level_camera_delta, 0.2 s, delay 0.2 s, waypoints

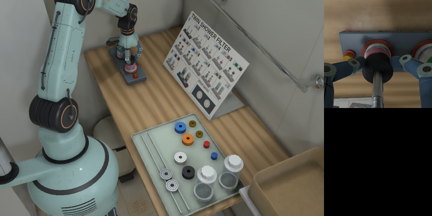R -144 1007 1205, 0 100 0, 9 0 100, 42, tips 0 -30 146, 25 14 146, -24 14 146. Base. Camera 1950, 1 75 66, 100 -1 0

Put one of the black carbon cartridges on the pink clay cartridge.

R500504500500500500486t500506498i492496497m507496498 B501500500
